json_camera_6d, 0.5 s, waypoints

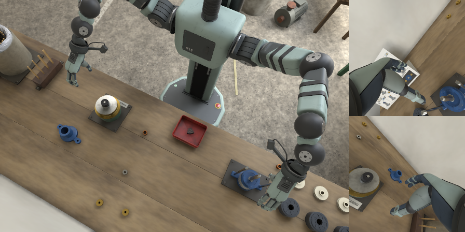R -367 -158 904, -3 39 92, -57 75 -33, 70, tips 12 -2 105, 20 81 106, 5 81 105, -9 34 56. L 292 236 723, -2 38 92, 47 -81 34, 81, tips 13 10 103, 18 -89 104, 3 -89 105, -11 -90 102. Base. Camera 994, 3 -38 -92
{"right": {"position": [-0.367, -0.158, 0.904], "rotation": [0.820, 0.537, -0.199, -0.572, 0.750, -0.332], "gripper": 0.070, "thumb": [0.012, -0.002, 0.105], "index": [0.020, 0.081, 0.106], "middle": [0.005, 0.081, 0.105], "ring": [-0.009, 0.034, 0.056]}, "left": {"position": [0.292, 0.236, 0.723], "rotation": [-0.882, -0.443, 0.164, 0.472, -0.812, 0.343], "gripper": 0.081, "thumb": [0.013, 0.010, 0.103], "index": [0.018, -0.089, 0.104], "middle": [0.003, -0.089, 0.105], "ring": [-0.011, -0.090, 0.102]}, "base": [0.000, 0.000, 0.000]}

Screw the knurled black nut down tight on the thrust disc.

{"done": true}
